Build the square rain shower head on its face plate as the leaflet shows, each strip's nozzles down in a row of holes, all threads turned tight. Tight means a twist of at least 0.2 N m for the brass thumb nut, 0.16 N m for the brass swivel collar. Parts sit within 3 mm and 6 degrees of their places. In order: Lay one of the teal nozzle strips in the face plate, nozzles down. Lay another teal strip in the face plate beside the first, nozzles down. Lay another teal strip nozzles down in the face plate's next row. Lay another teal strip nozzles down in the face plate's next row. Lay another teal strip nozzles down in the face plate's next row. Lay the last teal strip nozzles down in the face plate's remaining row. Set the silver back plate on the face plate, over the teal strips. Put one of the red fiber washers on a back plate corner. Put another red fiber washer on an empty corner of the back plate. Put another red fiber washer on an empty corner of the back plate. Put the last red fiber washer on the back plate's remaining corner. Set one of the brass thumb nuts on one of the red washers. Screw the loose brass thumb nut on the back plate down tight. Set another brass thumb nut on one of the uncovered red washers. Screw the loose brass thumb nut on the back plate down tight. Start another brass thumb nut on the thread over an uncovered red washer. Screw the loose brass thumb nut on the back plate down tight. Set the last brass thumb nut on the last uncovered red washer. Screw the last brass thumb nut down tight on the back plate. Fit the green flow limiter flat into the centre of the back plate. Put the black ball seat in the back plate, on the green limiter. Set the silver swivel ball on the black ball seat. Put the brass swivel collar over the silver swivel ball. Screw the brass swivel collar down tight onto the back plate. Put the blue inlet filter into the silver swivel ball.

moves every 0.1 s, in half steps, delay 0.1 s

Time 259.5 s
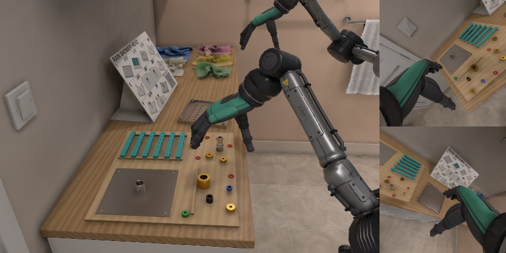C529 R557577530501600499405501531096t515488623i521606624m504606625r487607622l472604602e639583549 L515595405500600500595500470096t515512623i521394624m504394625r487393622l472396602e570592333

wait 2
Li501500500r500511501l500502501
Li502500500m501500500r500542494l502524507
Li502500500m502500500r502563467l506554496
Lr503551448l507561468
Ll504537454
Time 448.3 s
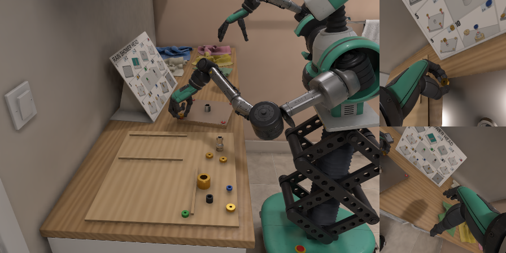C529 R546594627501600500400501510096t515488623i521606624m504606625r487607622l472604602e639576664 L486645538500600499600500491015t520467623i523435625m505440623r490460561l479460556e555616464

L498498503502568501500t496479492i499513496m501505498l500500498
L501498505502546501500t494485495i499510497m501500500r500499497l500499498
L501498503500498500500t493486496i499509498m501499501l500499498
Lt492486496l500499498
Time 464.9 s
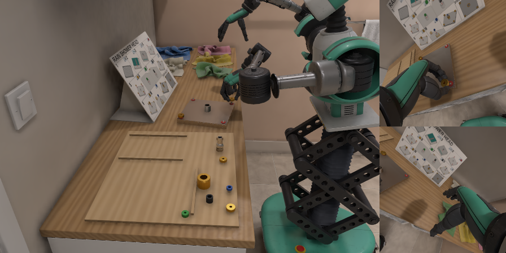C529 R546594628501600500400501510096t515488623i521606624m504606625r487607622l472604602e639576665 L538640567500600500600500503017t515470624i523437625m506437625r490458556l478458551e546593484

L500502507
L500506504
L501508503
L500510500
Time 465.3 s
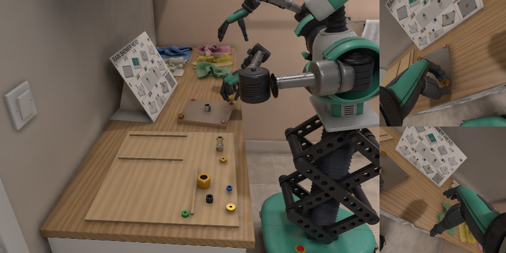C529 R546594628501600500400501510096t515488623i521606624m504606625r487607622l472604602e639576665 L538641568500600500600500503017t515470624i523437625m506437625r490458556l478458551e546593485

L500510500
L500508500
L500508500
L500508500
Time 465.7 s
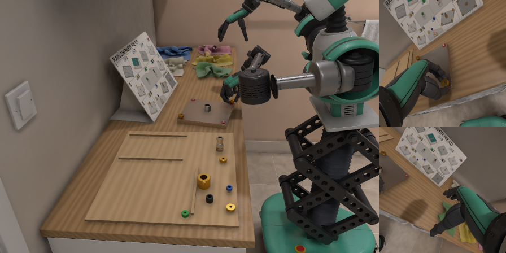C529 R546594627500600500400501510096t515488623i521606624m504606625r487607622l472604602e639576664 L538643568500600501600500503017t515470624i523438625m506438624r490458556l478458551e546594485

L500498500
hold
hold
L500500500
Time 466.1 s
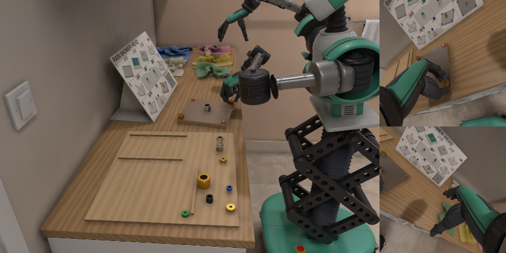C529 R546594627501600500400501510096t515488623i521606624m504606625r487607622l472604602e639576665 L538643568500600500600500503017t515470624i523438625m506438624r490458556l478458551e546594485

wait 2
L500500500500546500500t501488497m500504499r500499499
L501500498500592500500t501490497i500506498m500503499
L502500497500608500500e508482402
L502500497500610500500t501491498i500505499
